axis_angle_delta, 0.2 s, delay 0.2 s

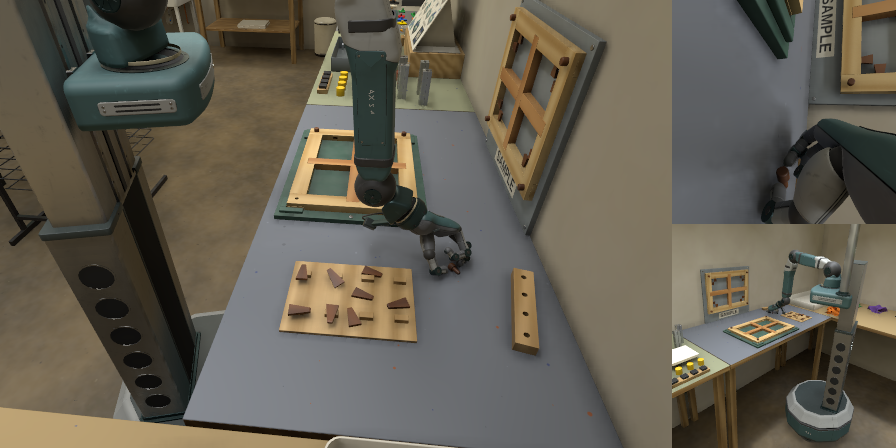R 586 -229 802, 24 -64 -73, 94 35 0, 14, tips 17 26 107, 18 68 108, 6 43 74. Base. Camera 255 -753 1366, 14 78 -62, 99 -17 1

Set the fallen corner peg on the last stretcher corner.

position: 0.0 0.0 0.0; rotation: 0.48 -0.72 0.50 0.1; gripper: 0.7; thumb: 0.1 0.5 0.0; index: 0.0 -0.5 0.0; middle: 0.0 0.0 0.0
